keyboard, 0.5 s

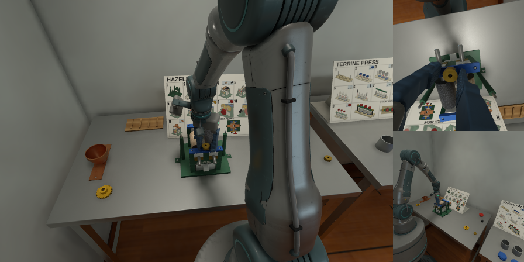R 7 556 536, 0 100 0, -94 0 35, 38. Base. Camera 713, -1 67 74, 100 2 0

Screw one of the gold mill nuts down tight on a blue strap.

> d5 s18 q63
